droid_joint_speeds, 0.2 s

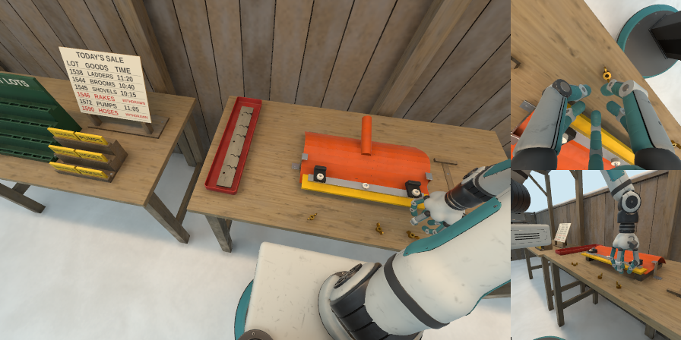R joints 43 28 121 0 31 -125, 387 -302 81, 0 0 -100, 14 99 0, 37, tips 0 -26 146, 25 -9 147, 16 21 147, -16 22 147, -25 -8 147. Torso joints 751. Base. Camera 9 199 833, 52 10 -85, 20 -98 0

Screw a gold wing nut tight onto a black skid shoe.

[0.18, 0.19, 0.15, 0.02, -0.35, -0.09, 0.81, 0.000, 0.007, -0.002, -0.008, 0.007, -0.004, -0.011, -0.018, -0.003, 0.009, -0.014, -0.005, 0.011, 0.000, -0.004, 0.000, 0.000, 0.000, 0.00]
